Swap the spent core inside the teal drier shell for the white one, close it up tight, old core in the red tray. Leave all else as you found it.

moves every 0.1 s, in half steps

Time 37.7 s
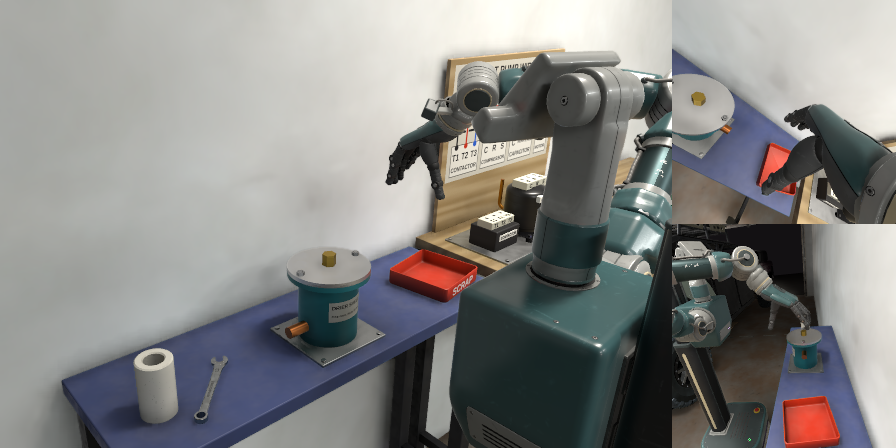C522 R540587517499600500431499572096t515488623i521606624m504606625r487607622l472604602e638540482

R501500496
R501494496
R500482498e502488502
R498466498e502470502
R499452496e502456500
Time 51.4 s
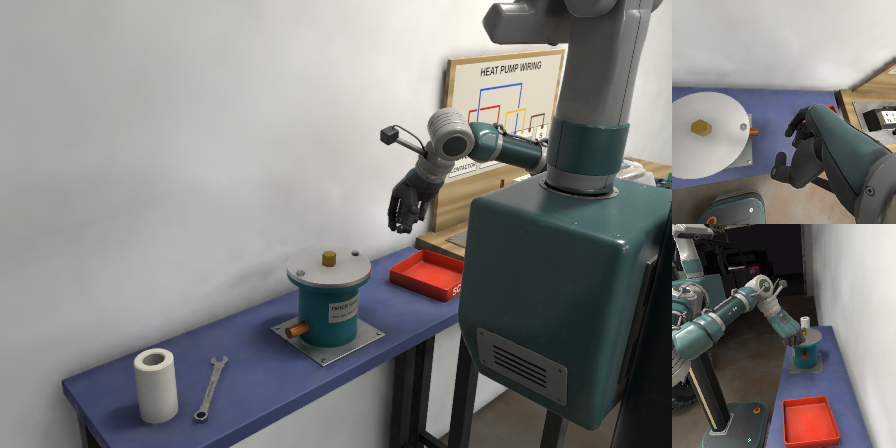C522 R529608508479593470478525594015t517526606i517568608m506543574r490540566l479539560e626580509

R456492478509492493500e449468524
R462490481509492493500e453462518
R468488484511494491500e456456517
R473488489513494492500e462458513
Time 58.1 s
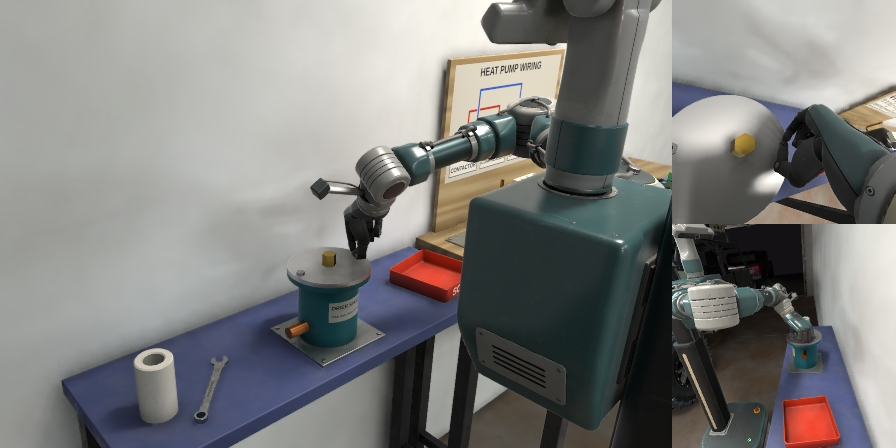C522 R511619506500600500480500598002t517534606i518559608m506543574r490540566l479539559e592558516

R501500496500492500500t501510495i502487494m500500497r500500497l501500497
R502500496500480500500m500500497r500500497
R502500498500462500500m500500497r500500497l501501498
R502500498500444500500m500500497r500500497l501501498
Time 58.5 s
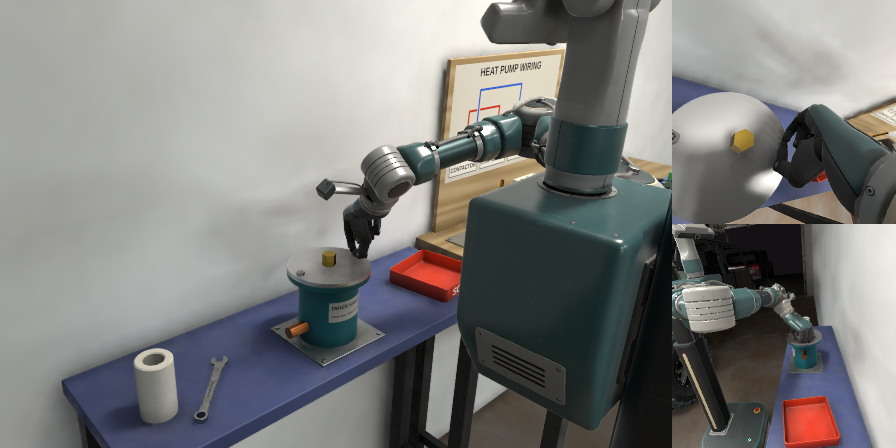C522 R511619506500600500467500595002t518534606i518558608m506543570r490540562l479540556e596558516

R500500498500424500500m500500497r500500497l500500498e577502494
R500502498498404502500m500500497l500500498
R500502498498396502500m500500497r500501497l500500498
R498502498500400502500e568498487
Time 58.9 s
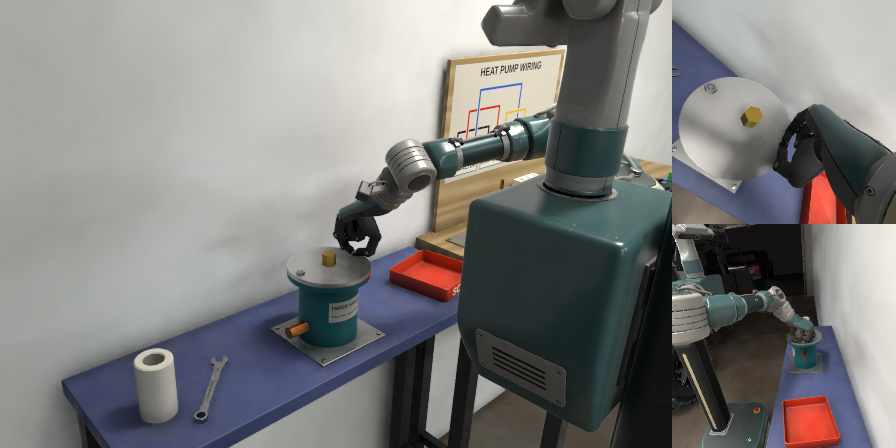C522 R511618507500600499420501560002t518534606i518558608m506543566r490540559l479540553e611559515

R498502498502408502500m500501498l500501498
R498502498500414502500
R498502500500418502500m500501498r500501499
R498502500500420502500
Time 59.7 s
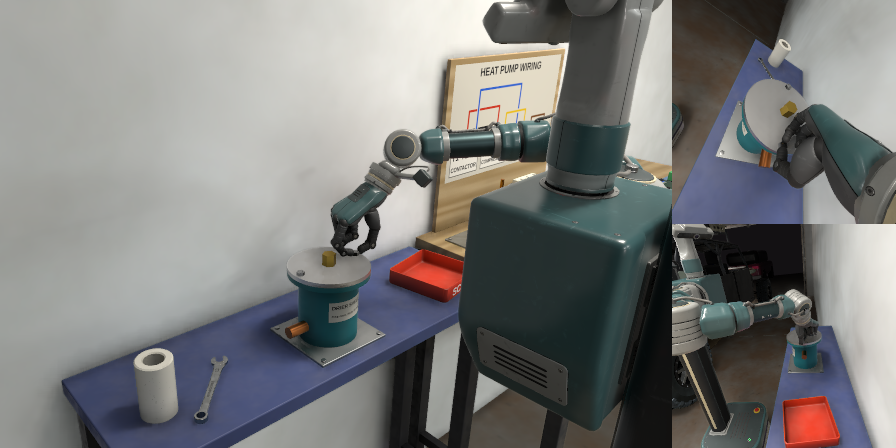C522 R510618506500600500416500446002t519534606i518557608m506545563r490543556l478542551e610564515

R496504498500388500500
R496504498498384500500e398512509
R499504496498384502500
R499502496500384500500
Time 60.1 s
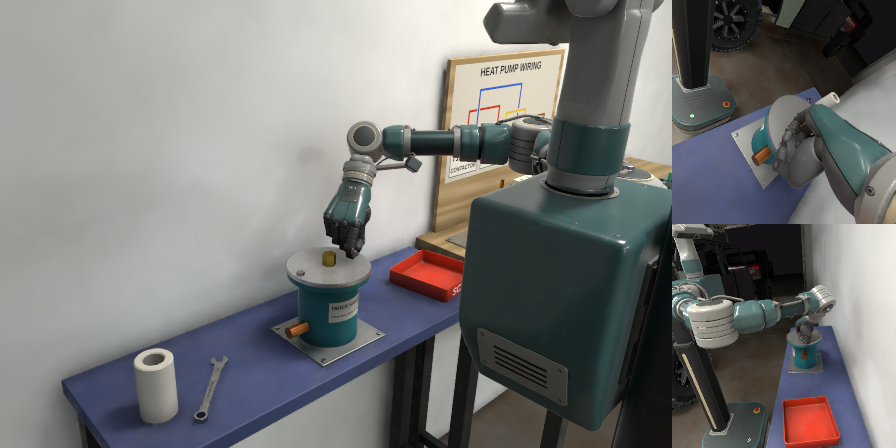C522 R510618506500600500478500403002t519534606i518557608m506545563r490543556l478542550e592567517

R499502496500408500500e418500494
R499502496500450498500
hold
R498502498500498500500
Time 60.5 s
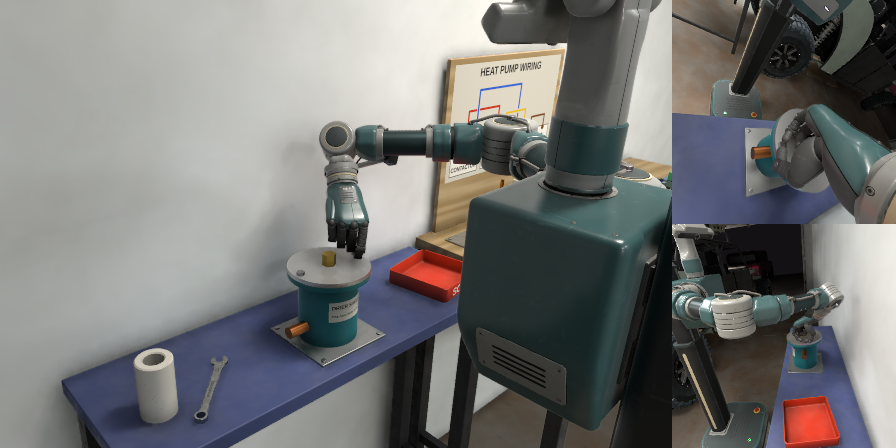C522 R510618505500600500519500402002t519534606i518557608m506545563r490543556l478542550e581567516

hold
hold
R500500498
hold
hold
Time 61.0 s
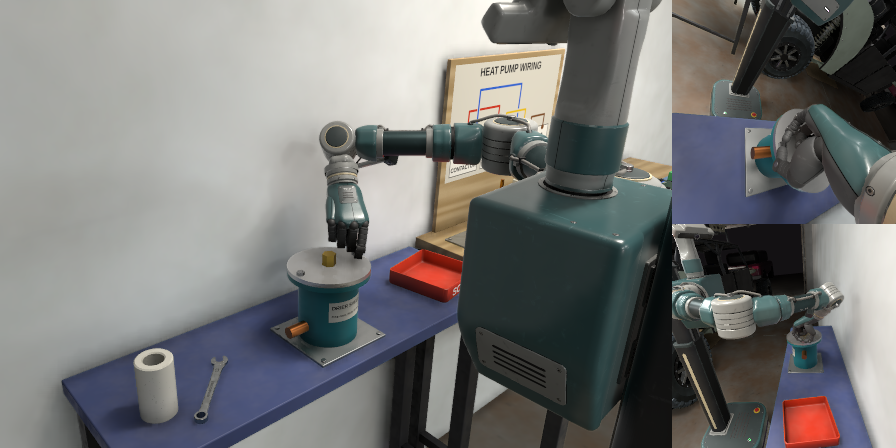C522 R510618505500600500519500402002t519534606i518557608m506545563r490543556l478542550e581567516

hold
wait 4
Rt498510495i502489493
Rt499505498i501494497
R498502498t501500500i501500500
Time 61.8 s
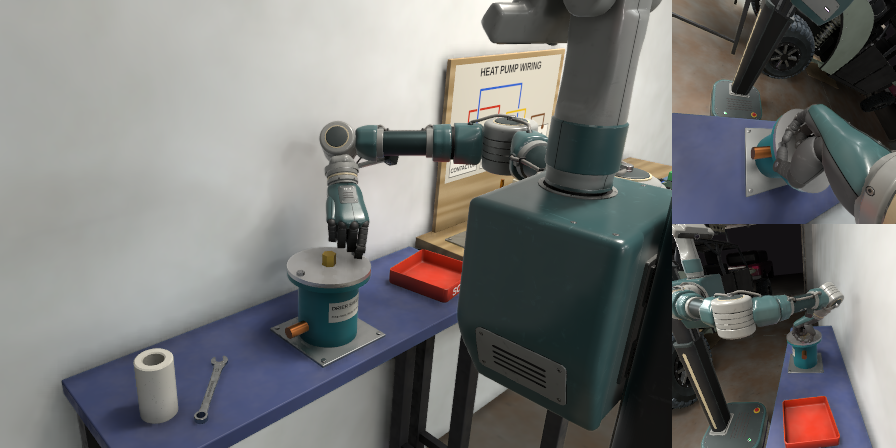C522 R511618505500600500519500402002t518534606i518558609m506545563r490543556l478542550e582567516

R496502498t501499500i500501500
Rt501498500i500502500
Rt500497500i500502500
Rt499496500i499503500
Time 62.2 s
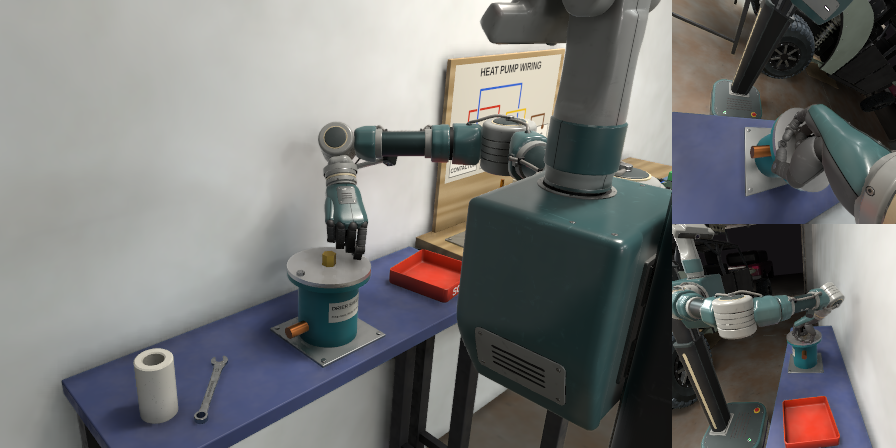C522 R510619505500600500519500402006t519531606i519560608m506545563r490543556l478542550e581567516

Rt499496500i499507499m500499505r500498503l500499501
Rt499498500i499507499m500498507r500498506l501498505
Ri499504500m500499508r500499505l500498504
Ri500500501m500500506r500500503l501499505
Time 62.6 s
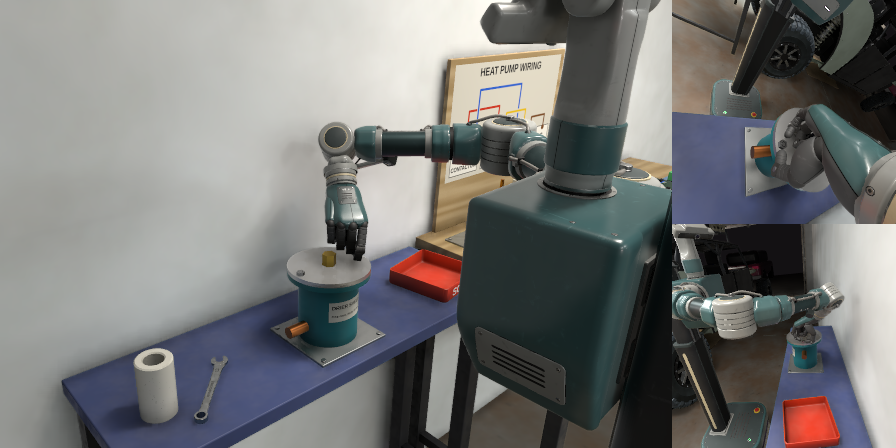C522 R510619505500600500519500402011t518529606i517567608m506543571r490541561l478540555e581567516

Rt499500500i500499500m500501504r500500502l501499504
R501496496i500499500r500500502l501499504
Rm500500501r500500502l500500502
Ri500499500m500500501r500500502l500500501
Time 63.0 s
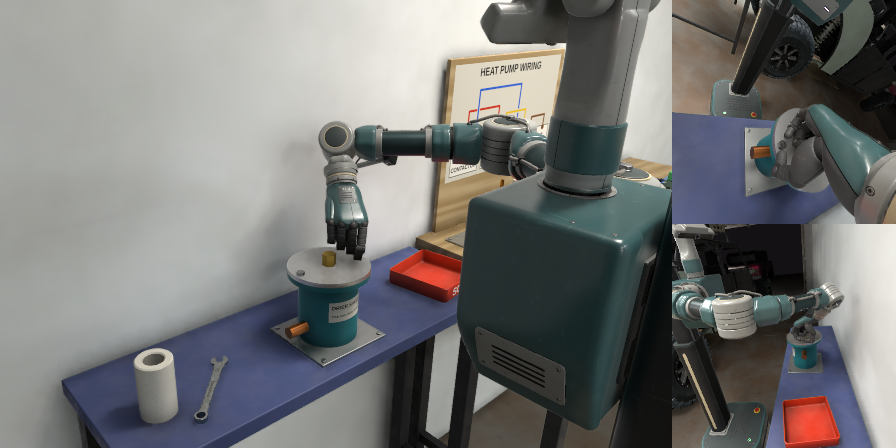C522 R510618505500600500519500402011t517529606i517565608m506543574r490541564l478539559e581567516

Rr500500502l500500501
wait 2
R500500498
R500504498
R500508498
R501510496
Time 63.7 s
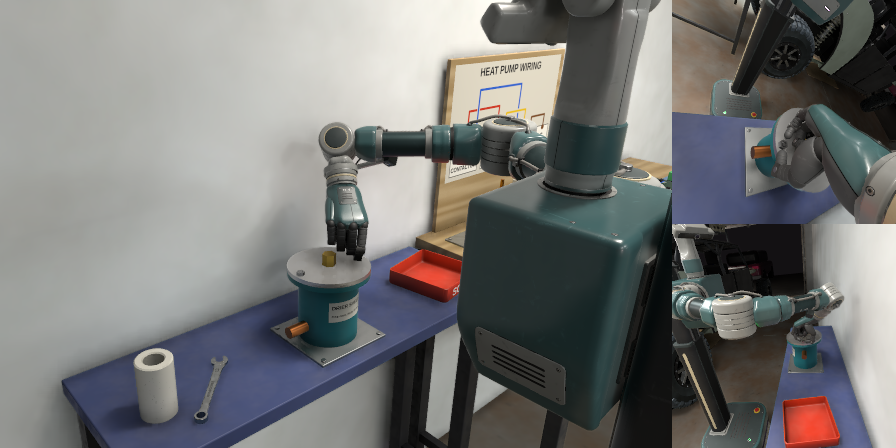C522 R510619505500600500519500402011t517529606i518565607m506544574r490541565l478539560e581567516

R500498498
Rt500500501
Ri500501501
hold
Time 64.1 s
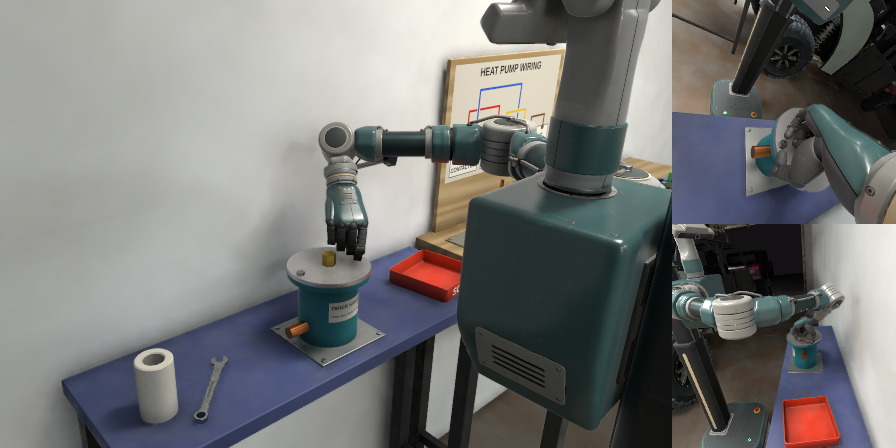C522 R510619505500600500519500402011t517529607i518565608m506544574r490541565l478539560e581567516

hold
hold
R501498496500504500500
R502496498500510500500
R502496498500534500500
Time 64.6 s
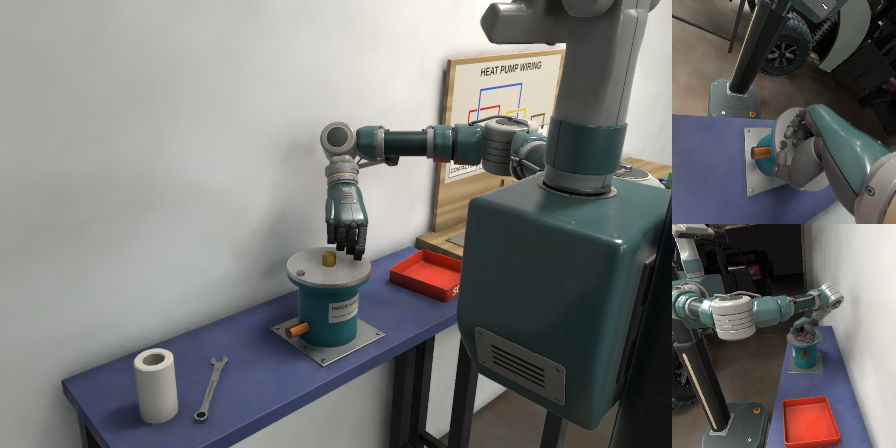C522 R510618506500600500514500401011t517529607i518565608m506544574r490541565l478539560e582567516

R502494498500562500500
R500496500502586500500e578496506
R500494500502598500500
R500496500500604500500
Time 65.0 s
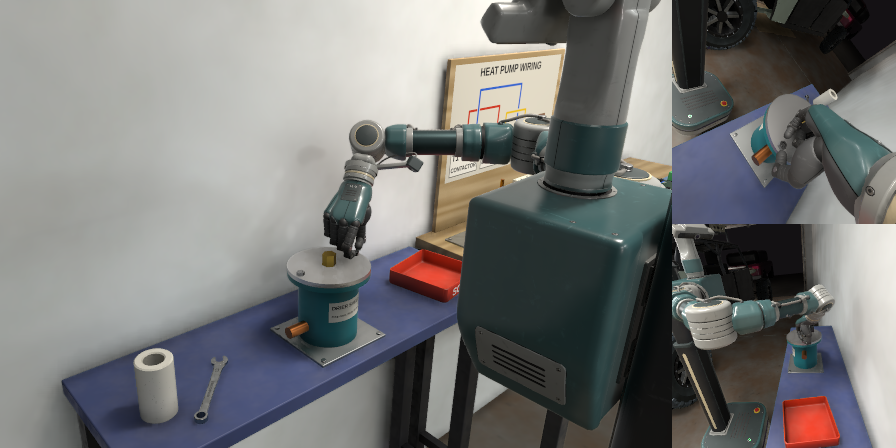C522 R510618506500600500456500410011t517529607i518565608m506544574r490541565l478539560e596566517

R500498500500606500500e590490491
R500498500500604500500
R500498498502602500500
R502498496500594500500e554476487
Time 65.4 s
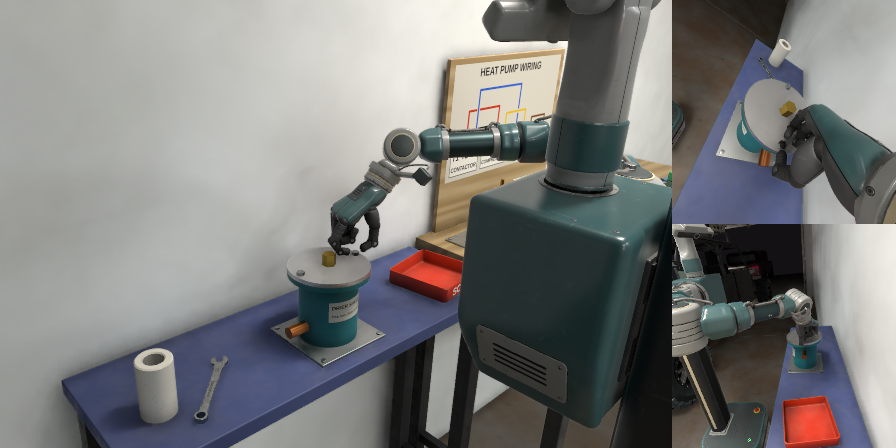C522 R511618506501600500408501461011t517529607i518565608m506544574r490541565l478539560e612564515

R501496496500586502500
R501498496500582500500
R501500494500582500500
R501500496500582500500
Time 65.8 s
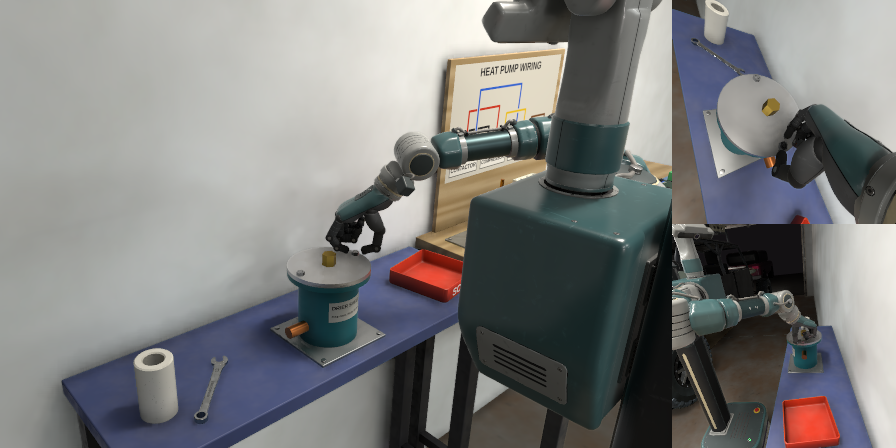C522 R511618506500600500401500517011t517529607i518565608m506544574r490541565l478539560e617560513

R500500498500588500500
R500500498500594498500
R501502496502602498500
R501502496502604498500
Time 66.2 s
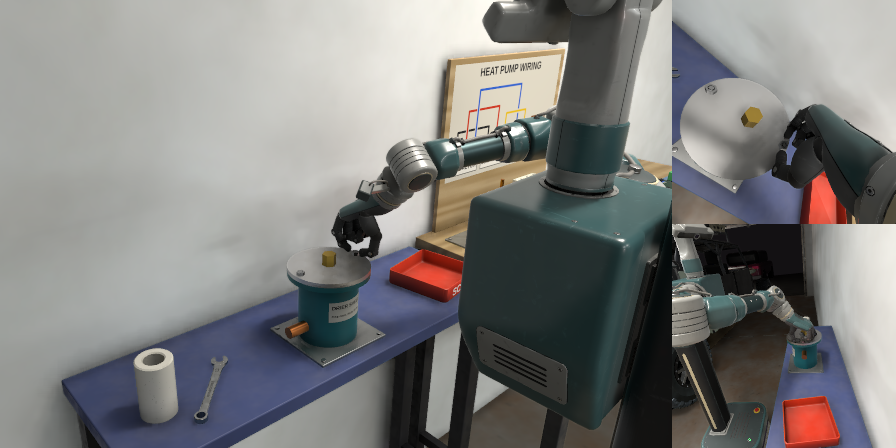C522 R511618506500600500432500573011t517529607i518565608m506544574r490541565l478539560e609560515

R501504496502606498500e398494509
R501504496500608498500
R501502496501582496500
R501500496501542496500
